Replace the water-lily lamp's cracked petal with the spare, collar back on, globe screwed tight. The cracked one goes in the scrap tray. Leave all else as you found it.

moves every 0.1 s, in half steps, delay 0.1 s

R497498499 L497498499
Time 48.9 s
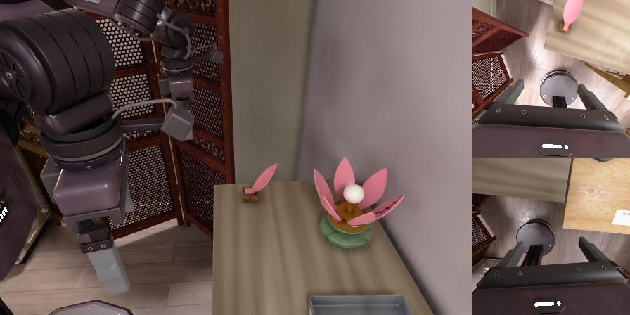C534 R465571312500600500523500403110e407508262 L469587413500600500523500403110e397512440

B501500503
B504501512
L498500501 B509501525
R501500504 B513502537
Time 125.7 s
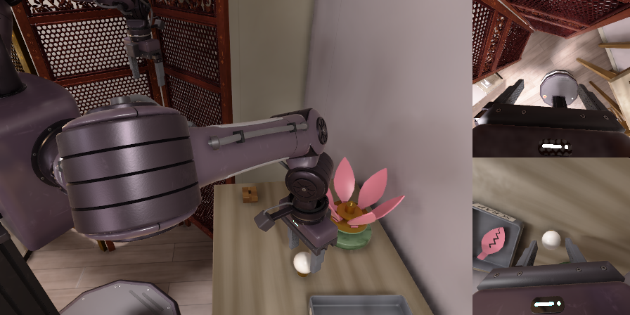C534 R532632351506600503452500588056e480534298 L430587488500600500580500440110e357512464

R501548502
R498534501502500499500
R497516499
hold
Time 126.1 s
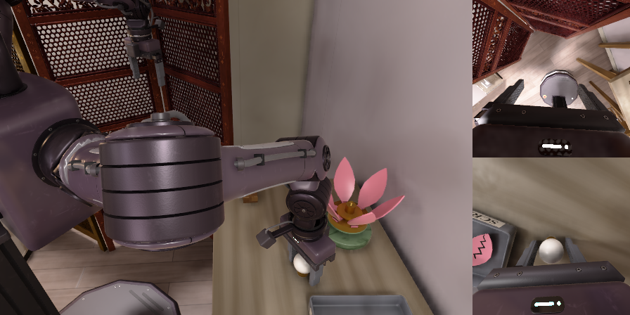C534 R533642351506600503452500588056e485538299 L430587488500600500580500440110e357512464

hold
R498498501500500500493
hold
hold
R497498499500500500493
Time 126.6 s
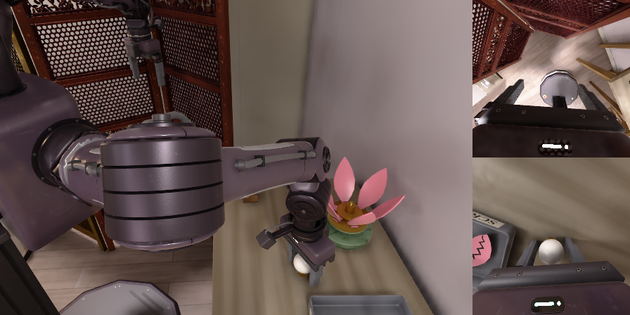C534 R533642351506600504452500588051e485538299 L430587488500600500580500440110e357512464

hold
R497498499500500500493
hold
hold
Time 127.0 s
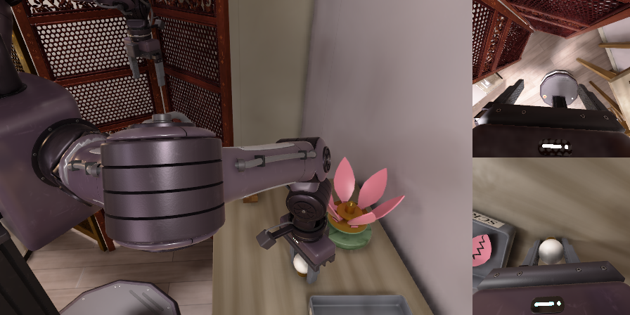C534 R533642351506600503452500588042e485538299 L430587488500600500580500440110e357512464

hold
R497498499499500498493
R497498499499500498504
R499498498500500500500
hold
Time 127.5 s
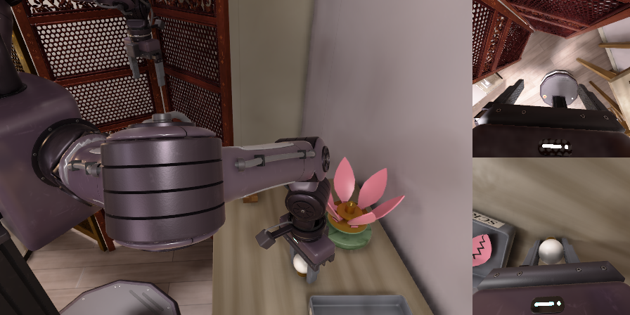C534 R533642351506600503452500588041e485538299 L430587488500600500580500440110e357512464

R497498499
hold
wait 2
R497480499
R497456499
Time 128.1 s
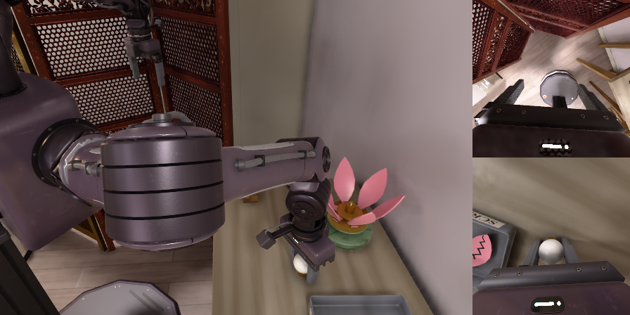C534 R533642351506600503452500588041e485538299 L430587488500600500580500440110e357512464

R497428499
R497408499
R498398501500498500500
R502396503500494500500
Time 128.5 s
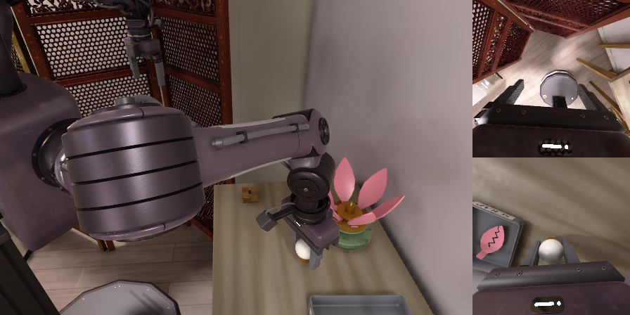C534 R533628351506600503452500588041e479533298 L430587488500600500580500440110e357512464

R514400514500480500500
R528408527500462500500
R543430543500438500500
R558456558500420500500
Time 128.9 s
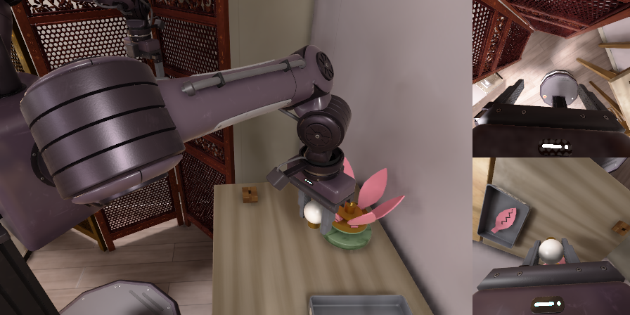C534 R537606354506600504438500579041e476526302 L430587488500600500580500440110e357512464

R564478563500412500500
R565494565500408500500
R565506562502406499500e555494593
R562520560502410499500e561516584
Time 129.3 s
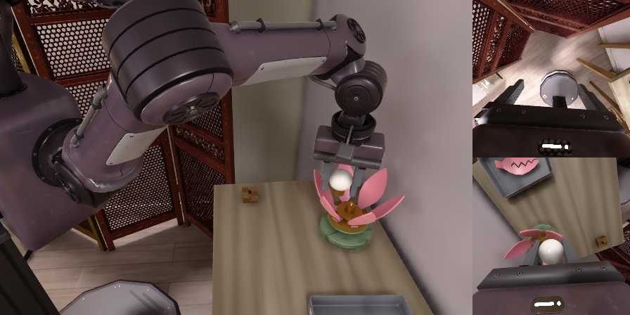C534 R551600368501600506403499524041e486519321 L430587489500600500580500440110e357512464

R549544544501430497500e554528563
R532564529501454497500
R515558512502476499500
R501542502
